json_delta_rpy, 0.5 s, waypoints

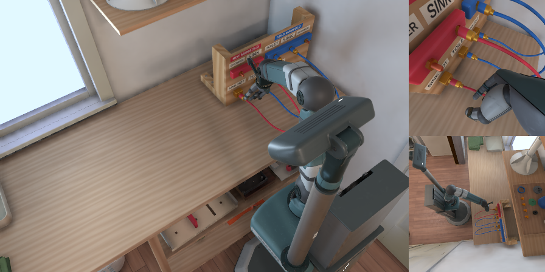R 549 -135 145, 38 50 -78, -6 -82 -56, 11, tips 15 29 124, 15 65 125, 7 43 74. Base. Camera -252 579 1273, 53 -31 -79, -57 -82 -5

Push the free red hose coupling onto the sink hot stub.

{"arm": {"position": {"x": -46.1, "y": 76.7, "z": 58.6}, "rotation": {"roll": 1.1, "pitch": 0.5, "yaw": 5.1}, "thumb": {"thumb_x": -0.1, "thumb_y": 0.2, "thumb_z": 0.0}, "index": {"index_x": -0.1, "index_y": 0.0, "index_z": -0.3}, "middle": {"middle_x": 0.0, "middle_y": 0.0, "middle_z": 0.1}}}
